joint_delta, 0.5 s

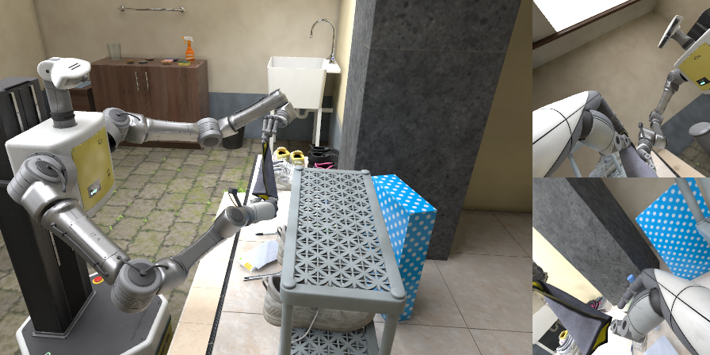R joints 52 35 -66 97 9 -14 135, 671 104 291, -8 96 -26, 100 8 0, 12, tips 15 31 134, 17 70 136, 7 47 81, -10 44 72. L joints 59 45 -5 60 137 -106 -59, 655 256 451, -20 -74 -64, 16 62 -77, 0, tips 17 -41 135, 18 -54 135, 7 -48 68, -11 -46 60. Torso joints 481. Camera 750 -1083 972, -6 89 -45, 100 7 2

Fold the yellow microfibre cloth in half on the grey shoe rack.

R500500500501500499500499t500500500i500501500m500500500r500500500 L500500500500499500500500t505464483i507533481m500500500r500501501
